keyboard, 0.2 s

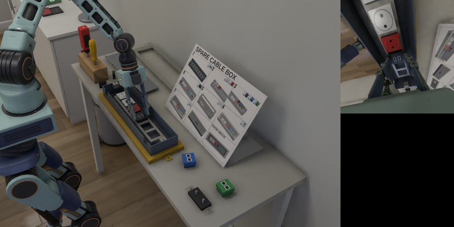R -122 908 1112, 17 94 -29, 86 0 51, 44. Base. Camera 974, 0 64 77, 100 0 0

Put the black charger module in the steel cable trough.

> r1 x9
